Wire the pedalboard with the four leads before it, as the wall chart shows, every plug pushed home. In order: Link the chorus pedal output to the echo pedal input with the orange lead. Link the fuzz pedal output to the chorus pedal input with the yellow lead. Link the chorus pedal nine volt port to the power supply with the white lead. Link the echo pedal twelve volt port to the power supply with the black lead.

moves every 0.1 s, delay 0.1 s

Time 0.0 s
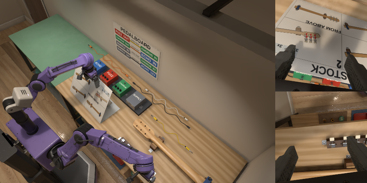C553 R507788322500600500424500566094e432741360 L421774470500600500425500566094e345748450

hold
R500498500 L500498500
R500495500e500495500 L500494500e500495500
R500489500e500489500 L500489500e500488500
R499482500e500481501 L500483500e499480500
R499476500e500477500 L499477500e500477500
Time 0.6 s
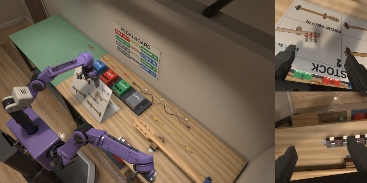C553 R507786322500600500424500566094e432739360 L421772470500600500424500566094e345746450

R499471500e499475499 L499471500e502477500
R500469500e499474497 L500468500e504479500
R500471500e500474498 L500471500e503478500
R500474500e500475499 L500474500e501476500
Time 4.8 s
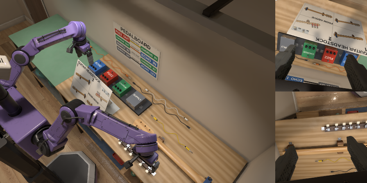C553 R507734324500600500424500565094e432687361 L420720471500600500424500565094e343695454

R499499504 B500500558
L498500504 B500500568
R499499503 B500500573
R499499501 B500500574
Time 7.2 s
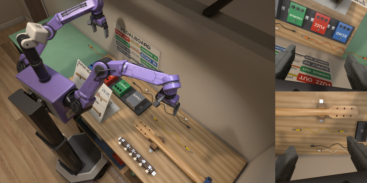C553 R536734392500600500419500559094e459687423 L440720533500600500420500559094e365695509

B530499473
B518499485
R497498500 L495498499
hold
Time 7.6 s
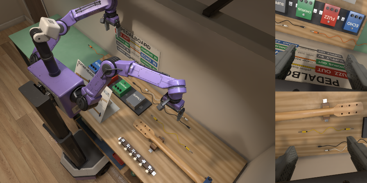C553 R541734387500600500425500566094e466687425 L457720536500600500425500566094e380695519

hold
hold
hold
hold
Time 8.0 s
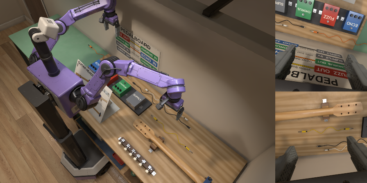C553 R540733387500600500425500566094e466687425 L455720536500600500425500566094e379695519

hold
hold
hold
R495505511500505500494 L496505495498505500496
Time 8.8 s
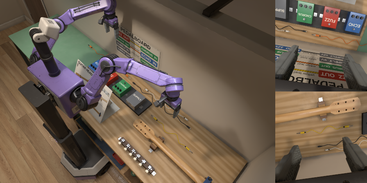C553 R539737394500600500432500573079e463686432 L455723533500600496432502573084e375692521

R481525552500521500491e479508544 L485522481492521499494
R482527552500521500500e479510542 L485522480492521500500
R483527551501521501491e478511537 L486522480492521500494
R483526552501522500500 L486522480492522500500
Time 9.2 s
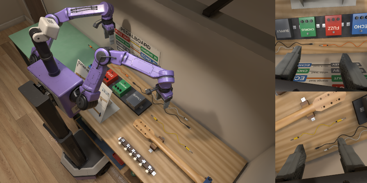C553 R532747413501600499454501589061e455689448 L449731526498599487453510588073e368690527

R484525549501521500500 L486521482492521500500
R488517534500514500500e482499510 L490514488494514500500
R494508516e489486488
Re493477471 L499501498
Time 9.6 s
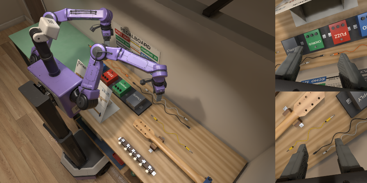C553 R526755430501600500477501597052e448692458 L444739520494598480476518595067e364691532

R500500498501500501500e496477465
R499502504501502500491e495482470 L499502496500502500494
R493510522501509500500e491493492 L494509492497509500500
R487518541500516500492 L489517488494516500490
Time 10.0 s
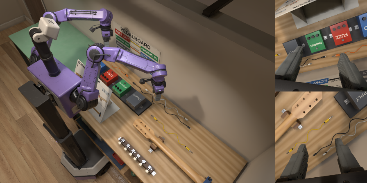C553 R526756430500600500479500598043e445684448 L444739519494598479478519596066e364691533

R483524552500520500500 L485521485492520500500
R482526554500521500500e484509521 L484523484492521500500e497512518
R482527552500522500500e487503511 L484522481492522500500
R482527550500522500500e491499501 L485522480492522500500
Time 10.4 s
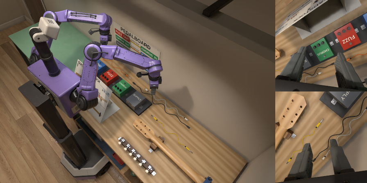C553 R521764447500600500500500600035e440686454 L440746514489596473499527596056e363694537

R483526551501522500500e495497497 L485521480492522500500
R483526552501521500491e499498497 L485522481492521500494
R482526553501521500500e503499499 L485522482492521500500
R482526553501521500500e506501500 L485523483492521500500
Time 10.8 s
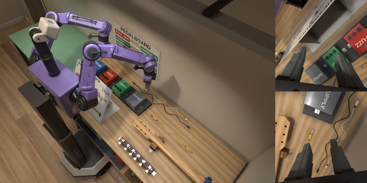C553 R515773465500600500528500596035e438686454 L434754507481593468525536590056e363699543

R483526553501522500500e509504502 L485522483492522500500
R483525552501522500500e512506504 L484522482492522500500
R483525551501522500500e514508506 L485521482493521500500
R484524548501520500500e514509507 L486521483493520500500
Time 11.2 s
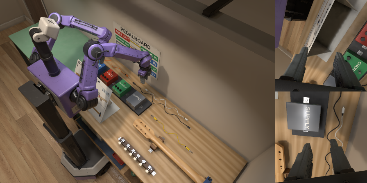C553 R508783484500600499552500585026e440688455 L429762501472590466547544576050e365704546

R487520540501516500500e513509507 L488517487494516500500
R490515529501512500500e510508506 L491512491495512500500
R495508516e506504503 L495506495
Re502502501
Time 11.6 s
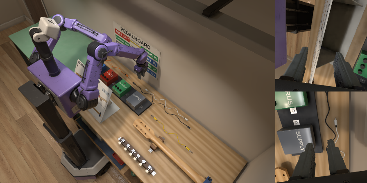C553 R503791499500600500569500572026e445691458 L425768496464587466562549561050e368709548

hold
R500499499500500500500
hold
R500500500
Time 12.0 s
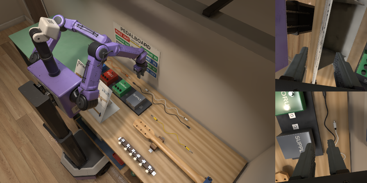C553 R503791500500600500571500571026e445691458 L424769495464587466563550559050e368710548

L499503500500500500496
L495512498500501500500
L490522496500502500494
L487529494
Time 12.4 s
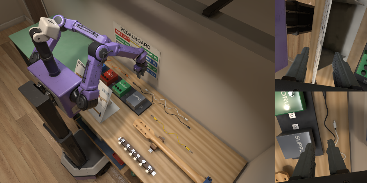C553 R503791500500600500571500570026e445692459 L424770495464587466564550559046e368710549

L487531492500501500497
L488527492
L491521492
L494512495
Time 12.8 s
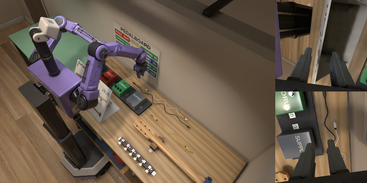C553 R503791500500600500571500571026e445692459 L419781493463587466564550558036e368714551

hold
hold
L500500500500500500464
hold
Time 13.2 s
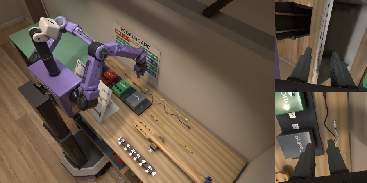C553 R503791500500600500571500571026e445692459 L418784491463587467564550558036e368715552

hold
hold
hold
hold
L497496496e499502502
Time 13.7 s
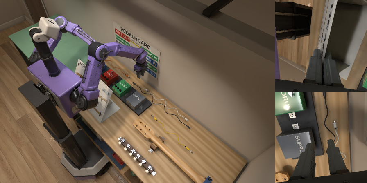C553 R503791500500600500571500571026e445692459 L418784491463587467564550558007e368715551

L493493492e497499502
L486493487
L481496483500499500500
L479498480
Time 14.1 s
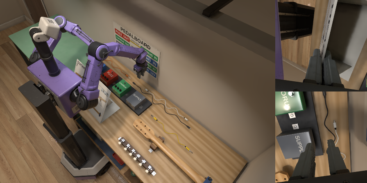C553 R503791500500600500571500571026e445691459 L415782488463587467565549558007e367714552

L478498479
L479499480499499501500
L478499480
L479500480499499501500e496498501
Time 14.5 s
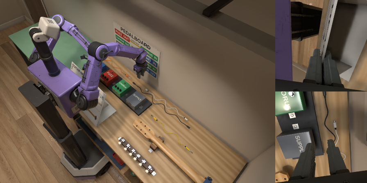C553 R503791500500600500571500571026e445691459 L407782481464587466564549559007e365712552

L479500481500499500500e497499500
L484503485e500501500
L489505490e501501500
Le502501500
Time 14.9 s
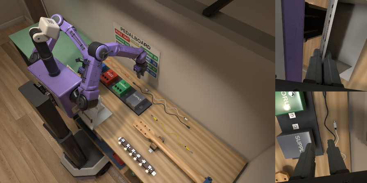C553 R503791500500600500571500571026e445692459 L400782475464587466563549560007e364711552

L498503498
hold
hold
hold
L499501500500500500537
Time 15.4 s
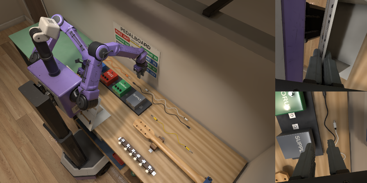C553 R503791500500600500571500571026e445691459 L400783474464587465563550560007e365711552

hold
hold
hold
L503493502
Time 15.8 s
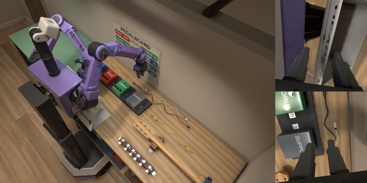C553 R503791500500600500571500571026e445691459 L399784474464587465563550560044e364711552

L508482507
R500500501 L513469514500498500500
R499501502 L516462523501496501500
R496503505e502501500 L512469532501490502500
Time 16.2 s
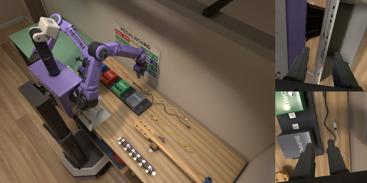C553 R503791500500600500571500571026e445691459 L402778476464587465563550560044e363709551

R493507509e505502499 L504488541502482503500
R491509513e505503501 L496506548503475503496
R490510516e503505505 L492516551504471503500
R489510517e502505506 L491518551504470504500
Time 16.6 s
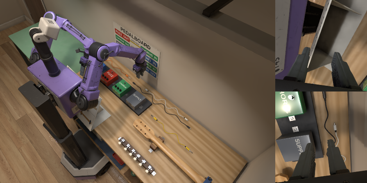C553 R501793503500600500571500571026e447692459 L404772490469587461548550572040e351707555

R490510515500499500500e504505504 L491519551504470504500
R490511515e505506504 L492518550504470504496
R491510514e503506505 L492518550504471504500
R490511515 L492518551504471504500
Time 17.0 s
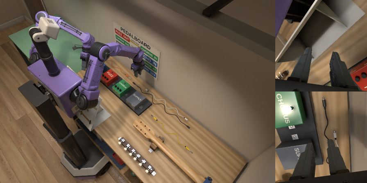C553 R497797509500600500570500571026e448694461 L401778508481587455516548586036e335711560

R490510515 L492519552505471504500e463515504
R489511515e501507507 L492519553505470504497
R490510515e503507506 L492519552505470504500
R491510515e506507504 L492519552504470504500
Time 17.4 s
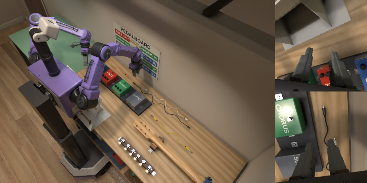C553 R494801514500600500570500571026e448697464 L398785526494589454482544588033e321716561

R491510515500499500500e505508505 L493519552504471503500
R491511515e503509506 L492518553505471504497
R490511515e502509507 L492518554505470504500
R489511515e504509506 L491518554505470504500
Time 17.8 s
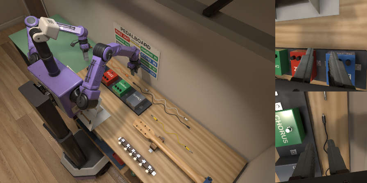C553 R490805519500600500570500572026e450700466 L396791545506591458449539577030e311721561

R489510515e504508505 L491519554504470503500
R490510515 L492519554504470504500
R491510515 L492519554504470504500
R491511515e503511506 L491518554505470504500
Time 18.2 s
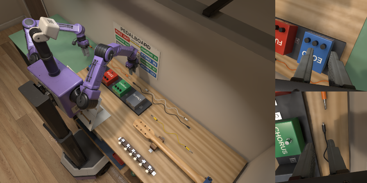C553 R487808525500600499570500572026e451703468 L392798564516593466423533554030e306725560

R490511515501499500500e505511505 L491518555505470503500
R490510515e505511505 L490518555505470503500
R490510515e505511506 L490518555504471504500
R490510515e504512507 L490518555504471504496
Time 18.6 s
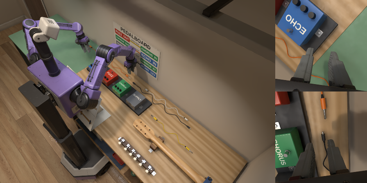C553 R483812530500600500569500572026e452708471 L389805584522595478407527524030e305726560

R491511515e502513507 L491518555505470504500
R491511515e500514508 L491518555505470504500
R490511515500499500500e502514507 L490518555505470504500
R490509515e503514506 L489518555505470503500
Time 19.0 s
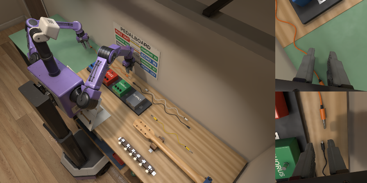C553 R480816536500600500569500572026e453712473 L385811603523597491403522489026e310726562

R490510515e503515506 L489518555505470503500
R491511514e503516506 L489517554505470503500
R490510515e503516506 L490517553505471504500
R491510513 L491515548504474503500
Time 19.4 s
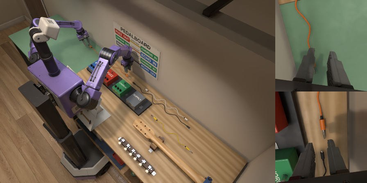C553 R476820541500600500568500573026e454718476 L381818623520598503412519456026e319728565

R493508511 L493513540504478503500
R495505507 L495508528503485502500
R497502504 L498504515502492501500
hold
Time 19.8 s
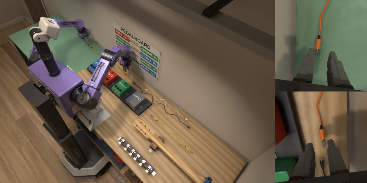C553 R473823546500600500568500573026e454722478 L378823638514598511428518433026e329733567

hold
L501500499501500500500
hold
hold
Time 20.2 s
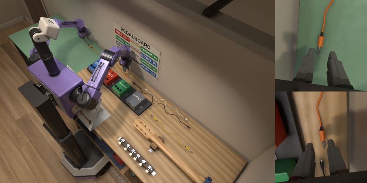C553 R473823546500600500568500573026e453723478 L378823639514598513429519432026e330733568

hold
R501512500500501500500 L503511501500499500500
R502524500500502500500 L506522502
R502535500500503500500e507526505 L508532502499499501500
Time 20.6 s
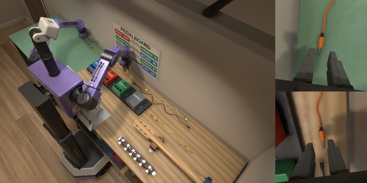C553 R473825546500600500569500572026e454723478 L378825639514598513430519431026e330733568

R502536501500503500496e508527504 L509533503499499501496
R501531501e506524503 L507530503
R500525500e502520503 L505524502
R500520499 L502520502
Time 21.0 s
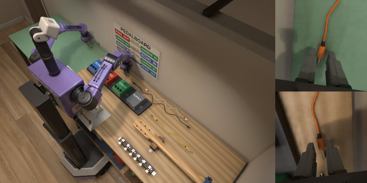C553 R474837546500600500571500570022e456733480 L381837640512599512430517430022e337742569

R500517499 L501517502
R500512500 L501511501
hold
L501501500
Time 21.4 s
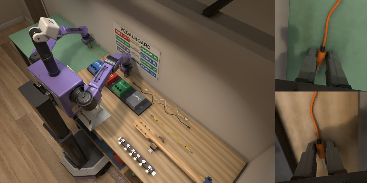C553 R474843546500600500571500570022e456738481 L381842641512599512430517430023e340748569

R500500499500500500478 L500500500500500500478
hold
hold
hold
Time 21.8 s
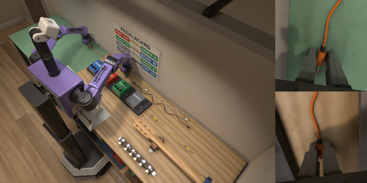C553 R474843546500600500571500570013e456739481 L382842641512599512430517430022e340748569

hold
hold
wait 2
R500480500 L500480500
R500460500 L500460500
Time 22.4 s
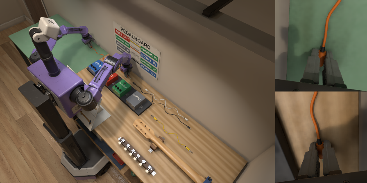C553 R474843546500600500571500570013e456738481 L382842641512599512430517430013e340748569

R500440500 L500441500e482462499
R499435499 L499437498
R499433499 L500434498
R499434500 L500435499
